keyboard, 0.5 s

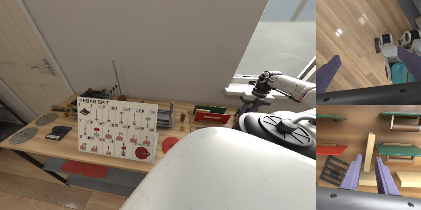R 534 462 476, 0 100 0, 97 0 -26, 30. L -311 197 -197, 0 100 0, 61 0 79, 128. Base. Head -52 38. Camera 562, 0 61 79, 100 0 0

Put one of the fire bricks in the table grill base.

R> f37 s1
